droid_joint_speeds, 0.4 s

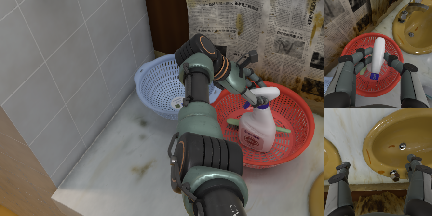R joints 27 0 88 0 -115 -90, 544 -237 213, 0 0 -100, 0 100 0, 126, tips 0 -75 146, 12 74 147, -12 74 147. L joints 48 33 33 64 -80 4, 660 445 230, 41 -53 -74, -79 -61 0, 22, tips 0 20 146, 12 -19 147, -12 -18 147. Torso joints 885. Camera 18 267 982, 51 39 -77, 49 -86 -11

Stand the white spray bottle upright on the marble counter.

[-0.01, 0.00, 0.01, 0.00, 0.00, 0.00, 0.00, 0.000, 0.000, 0.000, 0.000, 0.000, 0.000, 0.000, 0.000, 0.000, -0.05, 0.03, 0.16, 0.02, -0.05, 0.10, 0.97, 0.000, -0.066, -0.034, 0.000, 0.045, -0.022, 0.000, 0.041, -0.022, 0.000]
